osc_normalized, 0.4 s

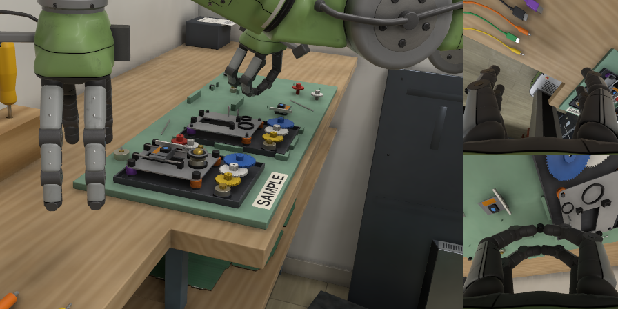R 458 -143 70, 26 -7 -96, 23 97 -1, 8, tips 18 -12 131, 18 12 131, -18 7 130, -18 -6 130. L 434 403 143, 0 0 -100, 51 -86 0, 126, tips 18 74 147, 18 -74 147, -18 -74 147, -18 74 147. Base. Camera 120 814 374, 32 -86 -40, -92 -38 6

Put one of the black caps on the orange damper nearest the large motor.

[-0.140, 0.529, -0.019, 0.001, -0.007, -0.173, 1.00, 0.000, 0.000, 0.000, 0.000, 0.000, 0.000, 0.000, 0.000, 0.000, 0.000, 0.000, 0.000, 0.001, 0.002, -0.001, 0.000, 0.000, 0.000, -1.00, 0.000, 0.000, 0.000, 0.000, 0.000, 0.000, 0.000, 0.000, 0.000, 0.000, 0.000, 0.000, 0.000, 0.000, 0.000]
